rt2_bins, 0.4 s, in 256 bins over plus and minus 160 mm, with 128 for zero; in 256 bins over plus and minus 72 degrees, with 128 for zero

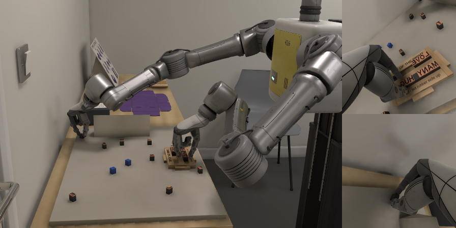R 822 -208 41, -10 -15 -98, 84 -55 0, 4, tips 16 36 134, 17 65 136, 6 47 75, -11 44 66. L 450 32 53, 0 1 -100, -100 -2 0, 11, tips 15 -31 135, 16 -71 136, 7 -47 74, -11 -45 66. Base. Camera 646 1223 577, -11 -95 -31, -99 11 3

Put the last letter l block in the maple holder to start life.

0 125 129 160 128 128 129 255 128 128 128 128 128 128 128 128 128 128 128 128 137 148 140 128 128 96 231 128 127 128 128 130 128 128 128 130 128 129 132 128 128 128
